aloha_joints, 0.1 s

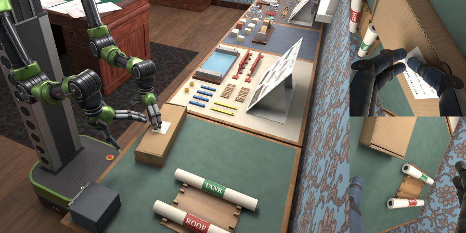R joints 9 11 108 3 -112 -47, 601 -227 183, 59 43 -68, 50 46 73, 126, tips 0 -75 146, 12 74 147, -12 74 146. L joints -24 15 85 2 -92 -16, 606 -48 80, 57 -48 -67, -51 44 -74, 1, tips 0 8 144, 12 -10 146, -12 -10 146. Torso joints 633. Base. Camera 1053 -827 843, -33 71 -62, 90 43 2
[-0.417, 0.254, 1.487, 0.035, -1.605, -0.286, 0.01, 0.000, 0.008, 0.144, 0.012, -0.010, 0.146, -0.012, -0.010, 0.146, 0.163, 0.195, 1.882, 0.056, -1.949, -0.827, 1.00, 0.000, -0.075, 0.146, 0.012, 0.074, 0.147, -0.012, 0.074, 0.146, 0.633, 0.000, 0.000, 0.000]

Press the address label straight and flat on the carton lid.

[-0.355, 0.210, 1.542, 0.048, -1.623, -0.346, 0.06, 0.000, 0.015, 0.147, 0.012, -0.009, 0.147, -0.012, -0.010, 0.147, 0.162, 0.196, 1.879, 0.056, -1.948, -0.826, 1.00, 0.000, -0.074, 0.146, 0.012, 0.074, 0.147, -0.012, 0.074, 0.146, 0.633, 0.000, 0.000, 0.000]
